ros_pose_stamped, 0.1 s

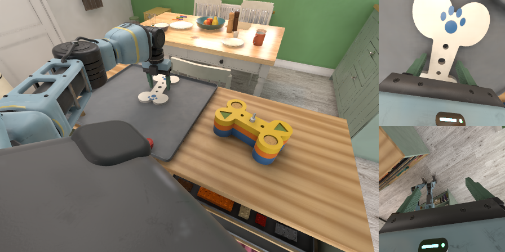R 383 -360 230, 1 0 -100, 0 -100 0, 110. L 536 638 25, 1 0 -100, 51 -86 0, 72. Base. Head 46 46. Camera 156 58 465, 49 50 -72, 72 -70 0
right_pose: {position: {x: 0.3834, y: -0.3598, z: 0.2303}, orientation: {x: -1.000, y: 0.000, z: -0.003, w: 0.001}}
right_gripper: {position: 0.1100}
left_pose: {position: {x: 0.5356, y: 0.6385, z: 0.0248}, orientation: {x: 0.964, y: 0.267, z: 0.005, w: 0.000}}
left_gripper: {position: 0.0719}
base: {forward: 0.0000, left: 0.0000, turn_left: 0.000}
head: {pan: 0.798, tilt: 0.801}

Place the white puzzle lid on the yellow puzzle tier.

right_pose: {position: {x: 0.3833, y: -0.3599, z: 0.2304}, orientation: {x: -1.000, y: 0.000, z: -0.003, w: 0.001}}
left_pose: {position: {x: 0.5356, y: 0.6385, z: 0.0208}, orientation: {x: 0.965, y: 0.263, z: 0.004, w: 0.000}}
